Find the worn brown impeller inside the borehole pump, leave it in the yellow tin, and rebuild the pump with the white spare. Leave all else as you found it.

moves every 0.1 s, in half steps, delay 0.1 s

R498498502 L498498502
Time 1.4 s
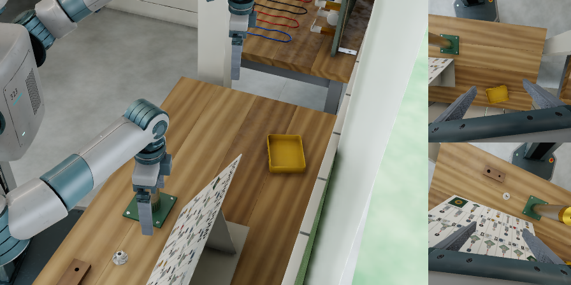C544 R470741446500600500511500599128e408686389 L520725568500600500511500599128e459671626

B499501495
B498505482
L496498500 B496510465
B494515449
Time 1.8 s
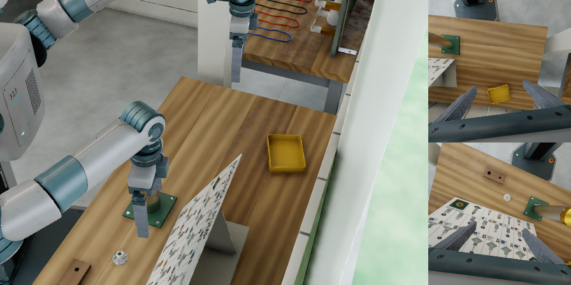C544 R465741442500600500516500599128e400686389 L521725562500600500516500599128e462671623

B492518437
B492519431
B492519430
B493518434
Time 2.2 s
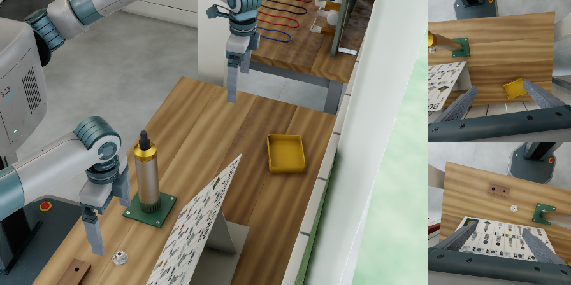C544 R442740429500600500534500594128e368686389 L520725536500600500534500594128e474671607

B493516443
B495512458
B497507476
hold
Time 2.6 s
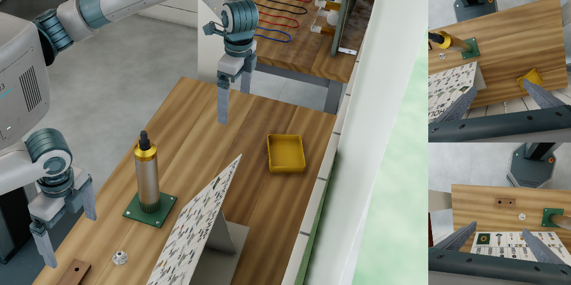C544 R426740423500600500546500589128e348686392 L517725519500600500546500589128e480671595

hold
hold
hold
hold
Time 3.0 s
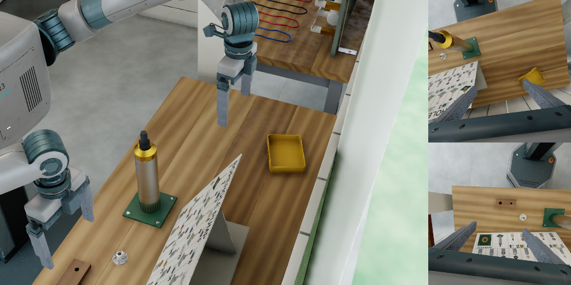C544 R426741423500600500546500589128e348686392 L517725518500600500546500589128e480671595

hold
hold
hold
L481498496500508500460
L458498488500516500460
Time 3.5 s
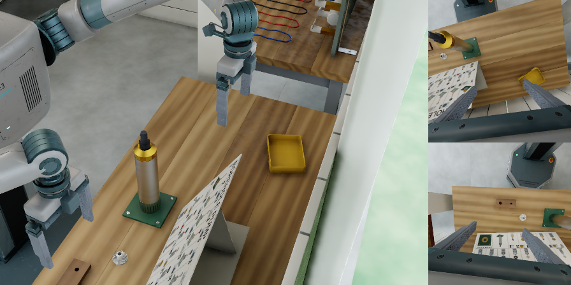C544 R426741423500600500546500589128e348686392 L517725519500600500546500589128e480671595

L429496478500528500468
L406496472500538500500
L392496466500544500500
L385498462500548500500e493488487
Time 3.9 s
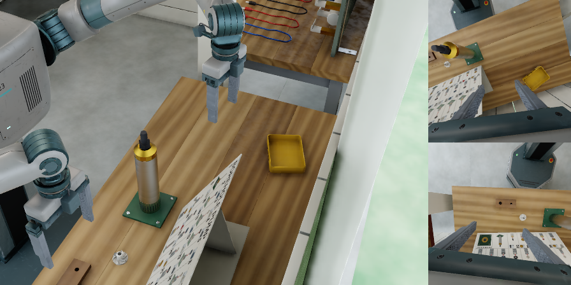C544 R426741423500600500546500589128e348686392 L503725514500600501563499578084e479669595

L383498460498548500500e492486481
L381498461498548502500
L379498463498548502500
L381498463500548502500
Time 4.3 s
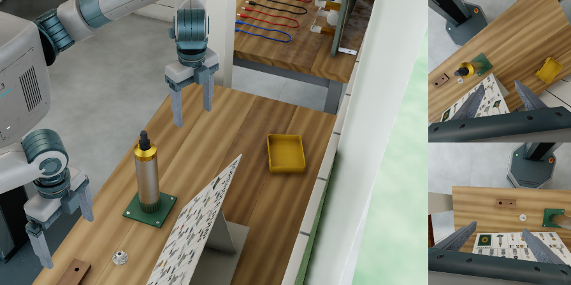C544 R426741423500600500546500589128e348686392 L486725508501600500580500560084e478667592

L385498464500548502500
L390498466500546502500e489490453
L408498472500538502500e488490461
L431498479500528500500
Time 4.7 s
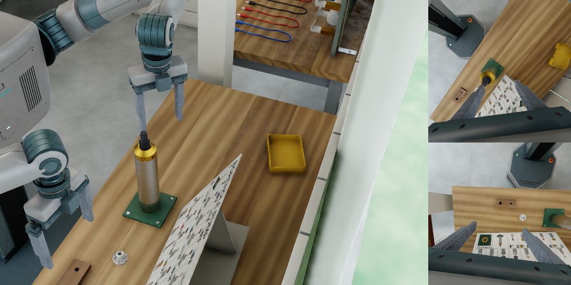C544 R426741423500600500546500589128e348686392 L464725501500600500594500533084e476664585

L461498490
L482498498
L494498503498502502500
hold
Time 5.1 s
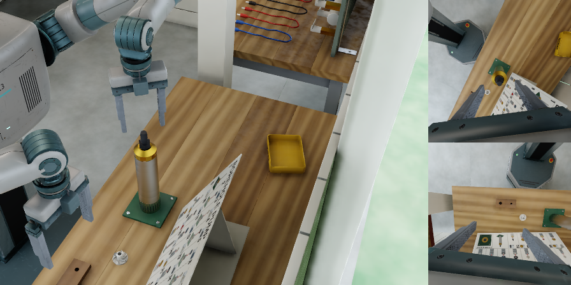C544 R426741423500600500546500589128e348686392 L460725499501600500596499527084e475664583

hold
hold
L500498502
L500500502500500500492
L500516502500498500500
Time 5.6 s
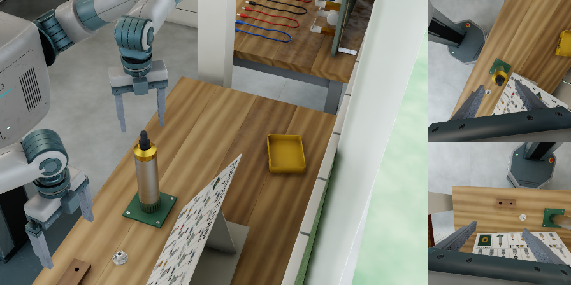C544 R426741423500600500546500589128e348686392 L459725499500600500596500526084e475664583

L500536502
L500564502500494500500
L500588502500494500500e521538494
L500606502500492500500
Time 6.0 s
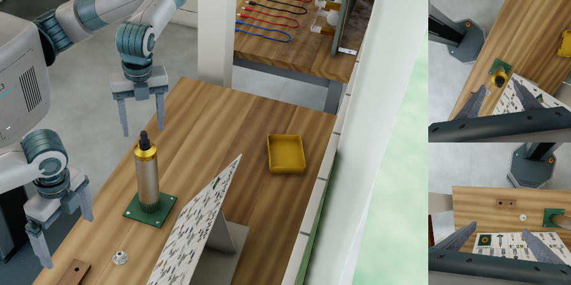C544 R426741423500600500546500589128e348686392 L460732499500600500596500528076e477668582

L500612504500492500500
L498604504500492500500
L498590502498494500500
L498570502e513534493
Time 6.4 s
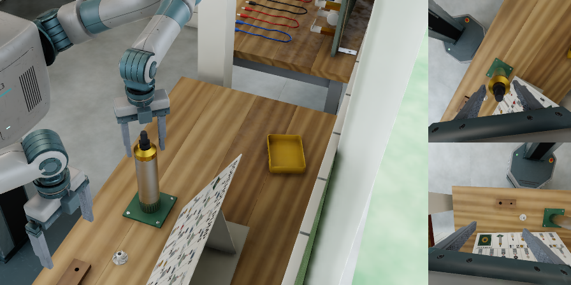C544 R426741423500600500546500589128e348686392 L460750499500600501595500533076e481677581

L498552502
L498530502
hold
hold
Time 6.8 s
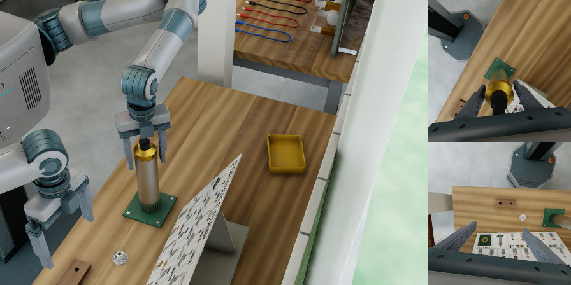C544 R426741423500600500546500589128e348686392 L460759499500600500594500534076e483680581

L500498502500500500472
hold
hold
L500498504
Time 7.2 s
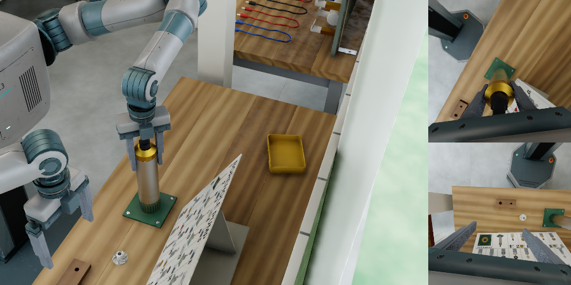C544 R426741423500600500546500589128e348686392 L460759499500600500594500533060e482680580

L500498504500492500500
L500498504500454500500
L500498504500410500500e490478497
L500498504500374500500
L498498502500362500500e481460494
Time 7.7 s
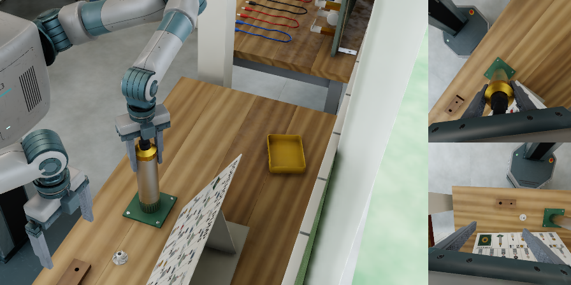C544 R426741423500600500546500589128e348686392 L460759499500600500574500568060e481677580

L498498502500360500500
L498498502500360500500e477458490
L498500502500362500500
L498500502500362500500e473456489
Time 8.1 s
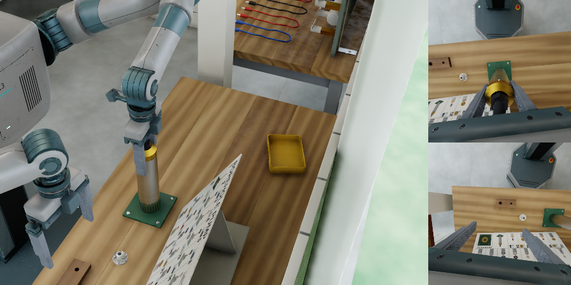C544 R426741423500600500546500589128e348686392 L460759499500600500500500600060e477669580

L498500502500362500500
L498500500500360500500
L498500500500360500500e466452482
L498500500500360500500
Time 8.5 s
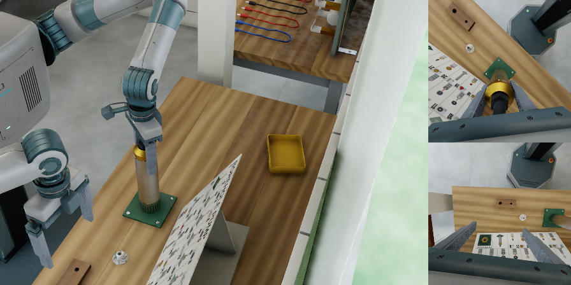C544 R426740423500600500546500589128e348686392 L460759500500600500435500576060e472661578

L498500500500360500500
L500500500500360500500e457452475
L500500500502362500500
L500500500502362500500
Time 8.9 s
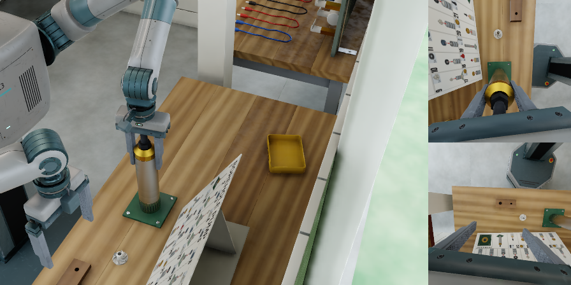C544 R426740423500600500546500589128e348686392 L460759500500600500400500504060e465652575

L500500500502362500500e444452464
L500500500502360500500
L500500500500360500500
L502500500500360500500
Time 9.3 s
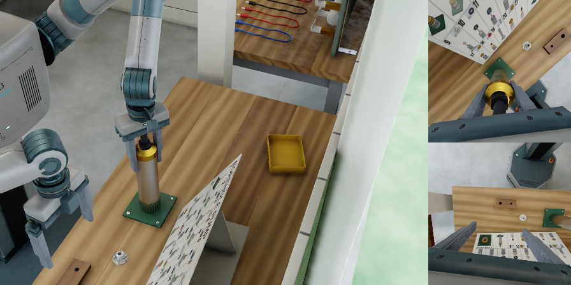C544 R426741423500600500546500589128e348686392 L459759500500600500436500423060e455643570

L502500500500362500500e432462451
L502500500500362500500
L502500500500360500500
L502500502500360500500e454484463
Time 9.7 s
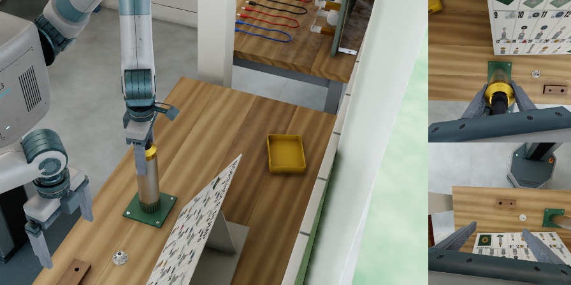C544 R426740423500600500546500589128e348686392 L459759499500600500502500400060e443637563

L502500502500360500500e477494476
L502500502502368500500e497502490
L502500502502406500500
hold
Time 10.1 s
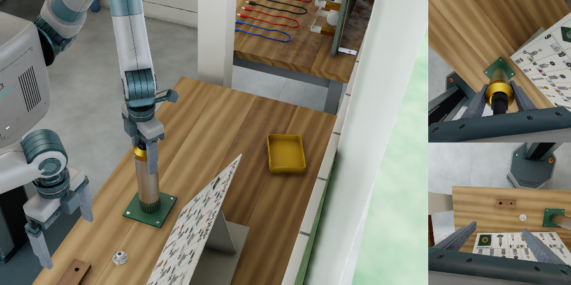C544 R426740423500600500546500589128e348686392 L459759499500600500574500432060e439635561

hold
hold
hold
L502500504502500500515
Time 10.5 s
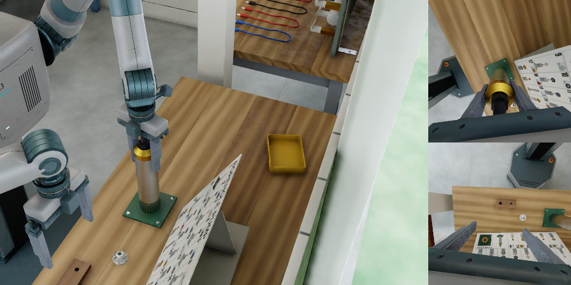C544 R426741423500600500546500589128e348686392 L459759499500600500582500442060e439635560

hold
hold
L498500502500502500500
L496498502500510500500e519508506
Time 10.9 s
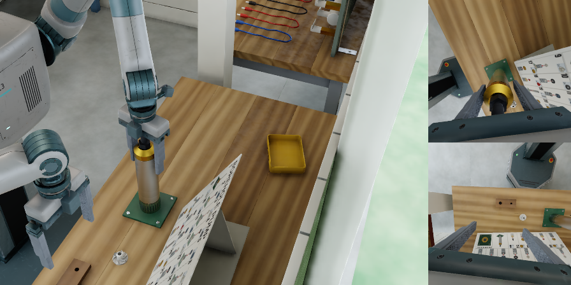C544 R426741423500600500546500589128e348686392 L460759499500600500582500443075e439635560

L494498503500548500500e566532537
L496500504500592500500e620566569
L500500504500626500500e646592581
L504500504498638500500
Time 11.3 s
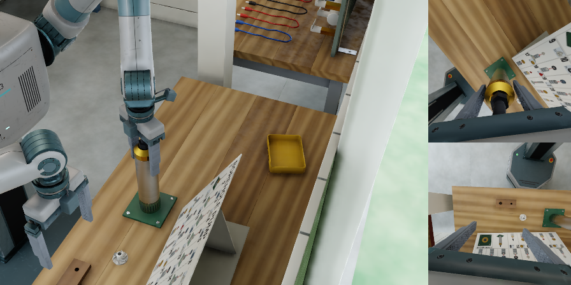C544 R426741423500600500546500589128e348686392 L459760499500600501551501414075e454643569

L504498502498640500500
L500498500498640500500
L496498500500640500500
L498498502500642500500
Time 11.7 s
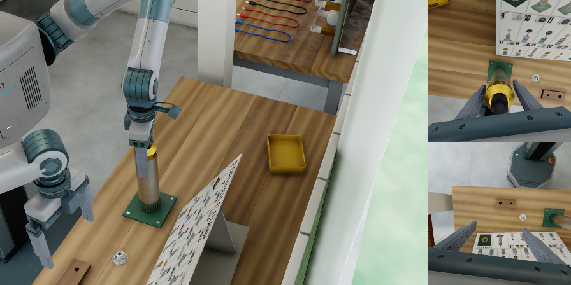C544 R426741423500600500546500589128e348686392 L460759499500600500471500404075e467655576

L500500504500642500500e544558515
L500498504500642500500
L498498502500642500500
L498498502500642500500e533552508
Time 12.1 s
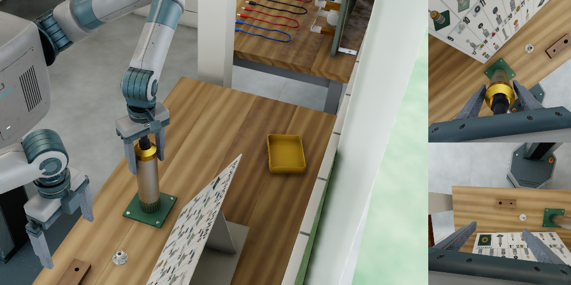C544 R426741423500600500546500589128e348686392 L460759499500600501409500458075e474664578

L498500502500642500500
L500500504500642500500
L498500504500642502500e525548505
L500498502500642502500
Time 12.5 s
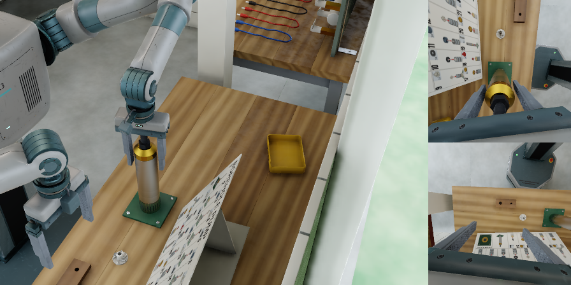C544 R426741423500600500546500589128e348686392 L460759499500600500408500539075e479672580

L498498502500642500500
L498498502500642500500e520546500
L498498502500642500500
L500498502500642500500e516540500
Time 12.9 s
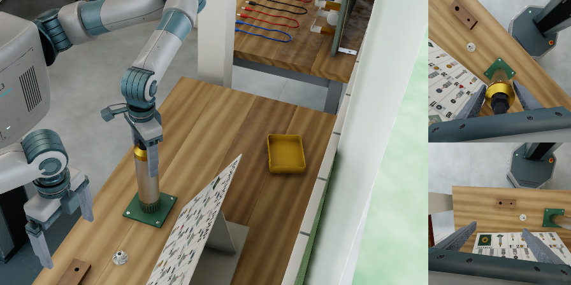C544 R426740423500600500546500589128e348686392 L460759499500600500467500594075e482679580

L498500502500642500500
L500500504500636500500e512534499
L498500502500596500500
L498498502500552500500
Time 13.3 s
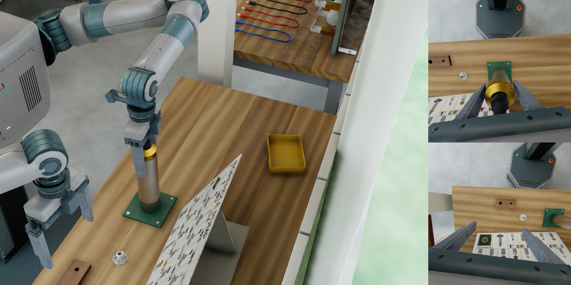C544 R426741423500600500546500589128e348686392 L460759499500600500542500591075e484685581

L498498502
L498498502500504500474
hold
hold
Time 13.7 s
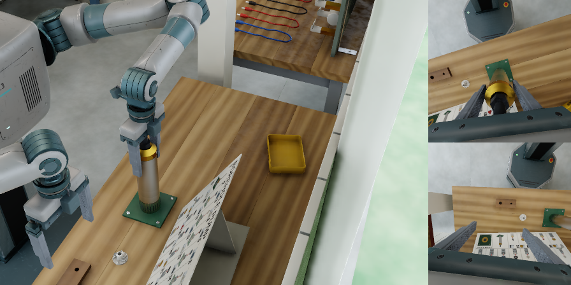C544 R426741423500600500546500589128e348686392 L460759499500600500549500587059e485685580

hold
L498498502500492500500
L498498502500452500500
L498498502500408500500
L498498502500374500500e490472499
